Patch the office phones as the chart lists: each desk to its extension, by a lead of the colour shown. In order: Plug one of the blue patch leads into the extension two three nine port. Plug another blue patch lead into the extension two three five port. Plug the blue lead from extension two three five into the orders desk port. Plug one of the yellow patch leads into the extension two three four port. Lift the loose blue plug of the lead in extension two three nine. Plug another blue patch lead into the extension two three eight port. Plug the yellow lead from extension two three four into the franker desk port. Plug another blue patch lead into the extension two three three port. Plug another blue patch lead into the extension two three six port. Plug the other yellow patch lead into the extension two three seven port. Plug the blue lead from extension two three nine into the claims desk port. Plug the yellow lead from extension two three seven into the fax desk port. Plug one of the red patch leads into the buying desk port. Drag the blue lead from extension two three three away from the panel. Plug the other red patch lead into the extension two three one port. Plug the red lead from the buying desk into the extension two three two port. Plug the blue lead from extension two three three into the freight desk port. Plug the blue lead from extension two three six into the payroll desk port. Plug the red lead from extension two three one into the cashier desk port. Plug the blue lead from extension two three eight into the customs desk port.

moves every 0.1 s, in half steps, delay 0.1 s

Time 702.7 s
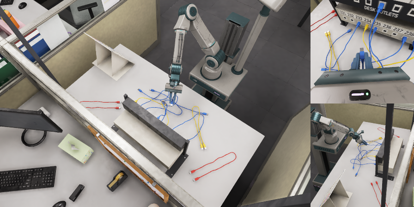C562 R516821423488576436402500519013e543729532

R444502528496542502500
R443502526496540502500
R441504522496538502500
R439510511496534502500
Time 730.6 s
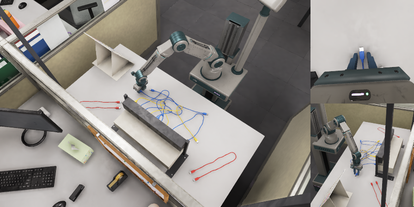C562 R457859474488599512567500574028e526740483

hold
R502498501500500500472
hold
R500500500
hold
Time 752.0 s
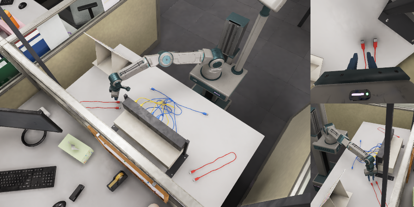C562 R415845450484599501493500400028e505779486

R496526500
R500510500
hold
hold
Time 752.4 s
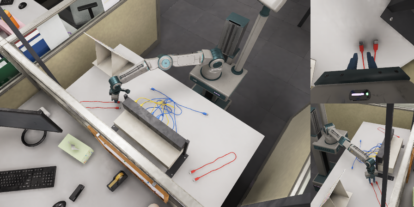C562 R413851449483599501495500400028e504785483

R500500500
R500502500
R503508499500500504500
R509518501499500509500
R511524502501500510500
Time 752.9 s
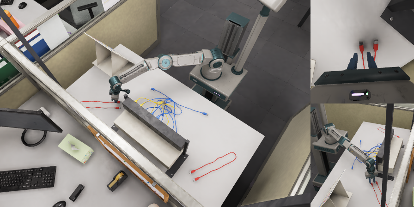C562 R414851449482598501494500400028e504784485

R508530503500500507500e499486528
R503530499
R502528501
R501516498
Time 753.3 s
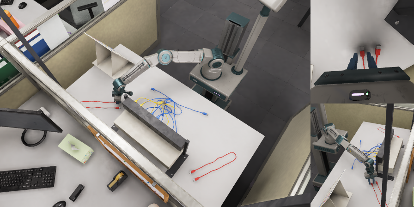C562 R415857450477597501494500400028e504780490

hold
hold
hold
R500500500500500500472
hold
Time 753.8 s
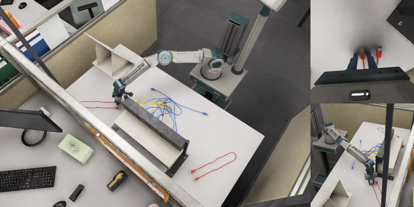C562 R415859449477597501495500400028e504781490

hold
hold
R502488501
R504466505500502500500
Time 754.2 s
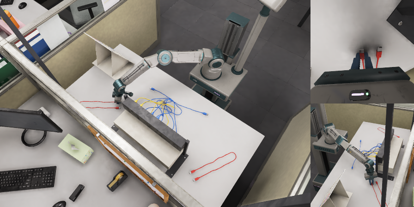C562 R415859449477597501494500400013e504781490

R516450515500510500500
R534452532499524497500
R550468544500534496500
R556484553500538496500
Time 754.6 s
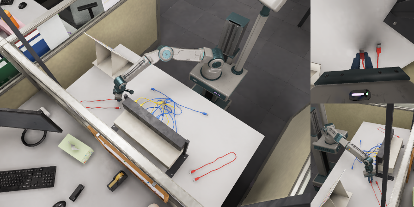C562 R418851452477597503487500401013e506772494

R558494551500538496500
R558496551499538494500
R557496548499538494500
R557500548499538494500
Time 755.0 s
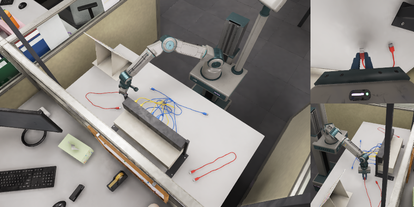C562 R430849463481598508461500408013e511758501

R552512545499534494500
R543530540499528497500
R530542527499520497500
R516546512
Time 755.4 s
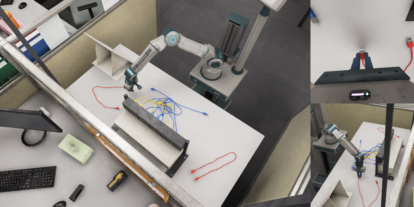C562 R440852472486598511440500420013e516751505

R505536503501504498500
R500520500
hold
R500498500499500502500
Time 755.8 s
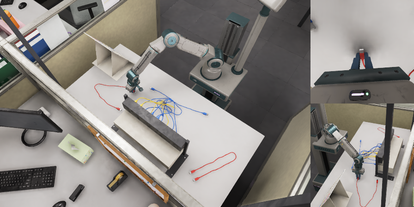C562 R443859474487598512436501423013e514753504

hold
hold
R500500500
R500500500500500500510
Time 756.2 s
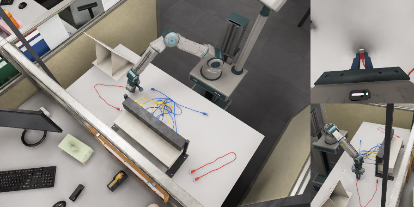C562 R443859474486598511436500423013e515753505

hold
R500500500
hold
R500500500495500492500
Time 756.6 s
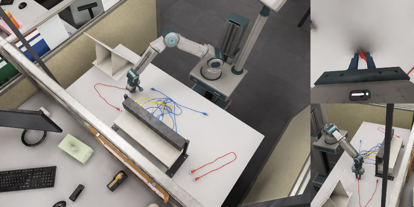C562 R443859474486598511436500423023e515753505

R500500500486500481500
R499498502477500473500
R499498502473500471500
R498496499473500471500
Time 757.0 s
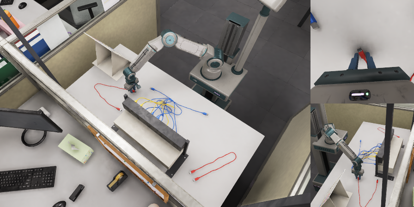C562 R443859474500600500436500424023e512757510

R498496499474500469500
R500496500479498477500
R502498501489498488500
hold
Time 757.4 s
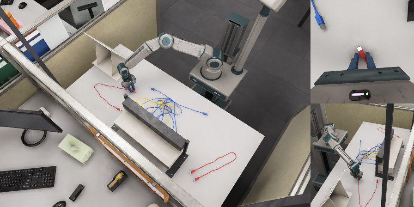C562 R442858474518597485436500423023e508768516

hold
hold
hold
R500504500500494500500
R501506498500486500500
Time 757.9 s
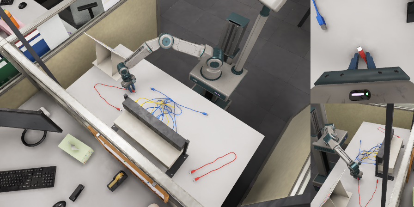C562 R443858474519597484436500423023e507769516

R501508498500480500500
R501506498502480501500e494516498
R500504500
R500502500500496500500
